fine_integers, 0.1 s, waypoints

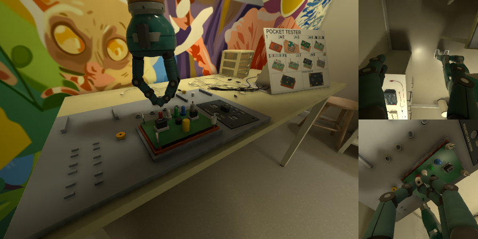R 434 -148 98, 0 -4 -100, -60 -80 3, 2, tips 0 -10 146, 12 13 148, -12 6 146. L 338 506 386, 0 0 -100, 0 -100 0, 126, tips 0 75 145, 12 -74 147, -12 -74 147. Base. Head -31 31. Camera 174 -47 206, 73 -44 -51, -52 -86 0
43362,-14845,9834,29418,-9902,128,215,0,-961,14572,1151,1309,14753,-1151,619,14566,33777,50616,38585,-31412,-10,23,12610,0,7514,14544,1152,-7409,14653,-1152,-7409,14653,0,0,0,-5442,5400

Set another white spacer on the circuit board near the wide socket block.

39234,-12372,10035,27716,-13578,-8,0,0,-553,14418,1151,771,14574,-1152,553,14667,33767,50620,38630,-31412,-3,-6,12610,0,7514,14544,1152,-7409,14653,-1152,-7410,14652,-5,34,1,-5418,5398
